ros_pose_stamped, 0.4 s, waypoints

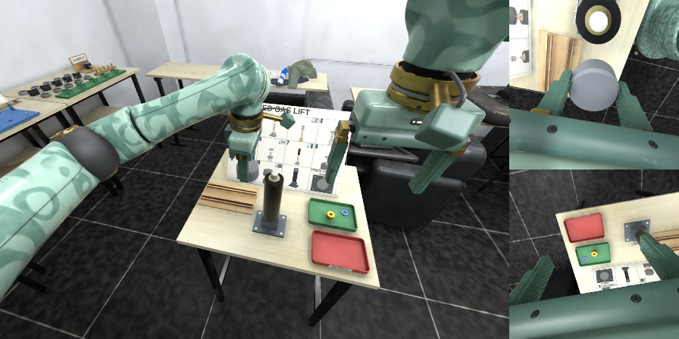R 393 -123 1149, 0 0 -100, 0 100 0, 110. L 520 93 1022, 0 0 -100, -100 5 0, 54. Base. Head 9 43. Camera 155 14 1362, 73 12 -68, 16 -99 0
right_pose: {position: {x: 0.3928, y: -0.1232, z: 1.1490}, orientation: {x: 0.000, y: -1.000, z: 0.000, w: 0.001}}
right_gripper: {position: 0.1100}
left_pose: {position: {x: 0.5199, y: 0.0927, z: 1.0219}, orientation: {x: 0.688, y: -0.725, z: 0.000, w: 0.001}}
left_gripper: {position: 0.0545}
base: {forward: 0.0000, left: 0.0000, turn_left: 0.000}
head: {pan: 0.166, tilt: 0.744}

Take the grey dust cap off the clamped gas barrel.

right_pose: {position: {x: 0.3928, y: -0.1237, z: 1.1491}, orientation: {x: 0.000, y: -1.000, z: 0.000, w: 0.000}}
left_pose: {position: {x: 0.5107, y: 0.1552, z: 0.8797}, orientation: {x: 0.688, y: -0.726, z: -0.004, w: -0.001}}
left_gripper: {position: 0.0449}
base: {forward: 0.0001, left: 0.0000, turn_left: 0.000}
